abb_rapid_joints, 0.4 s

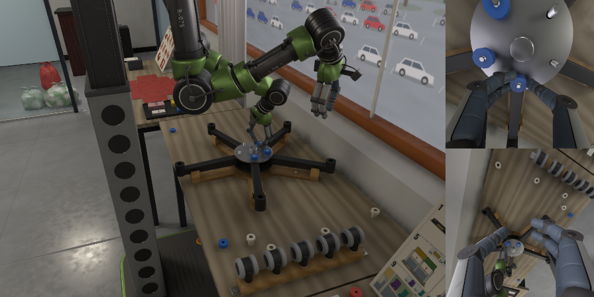R joints 20 -3 124 30 -93 138, 449 -299 361, 0 0 -100, -86 -51 0, 37, tips 0 -27 145, 12 27 147, -12 26 147. L joints -35 14 57 -14 -109 -20, 402 28 95, 0 0 -100, -58 82 0, 17, tips 0 18 144, 12 -13 145, -12 -18 146. Torso joints 797. Base. Camera -85 -1026 740, 26 82 -50, 95 -32 -3
T_ROB_R: MoveAbsJ [20.3,-3.5,124.3,30.0,-92.7,138.3], vmax, fine, tool0;
T_ROB_R: g_MoveTo 36.6;
T_ROB_R: Set_thumb [0.0,-27.0,145.5];
T_ROB_R: Set_index [11.5,26.9,146.6];
T_ROB_R: Set_middle [-11.5,26.4,146.7];
T_ROB_L: MoveAbsJ [-34.6,14.1,57.3,-13.5,-109.0,-20.3], vmax, fine, tool0;
T_ROB_L: g_MoveTo 16.5;
T_ROB_L: Set_thumb [0.0,18.2,144.1];
T_ROB_L: Set_index [11.5,-12.9,145.0];
T_ROB_L: Set_middle [-11.5,-18.1,146.0];
Set_torso [796.8];
Set_base [0.0,0.0,0.0];

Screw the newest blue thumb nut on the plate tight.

T_ROB_R: MoveAbsJ [20.4,-3.6,124.4,30.1,-92.8,138.3], vmax, fine, tool0;
T_ROB_R: g_MoveTo 36.7;
T_ROB_R: Set_thumb [0.0,-27.5,145.5];
T_ROB_R: Set_index [11.5,27.2,146.5];
T_ROB_R: Set_middle [-11.5,26.1,147.0];
T_ROB_L: MoveAbsJ [-36.8,12.7,59.4,-20.8,-106.4,-31.8], vmax, fine, tool0;
T_ROB_L: g_MoveTo 1.1;
T_ROB_L: Set_thumb [0.0,-5.2,133.0];
T_ROB_L: Set_index [11.5,1.0,138.2];
T_ROB_L: Set_middle [-11.5,2.3,137.6];
Set_base [0.0,0.1,0.0];
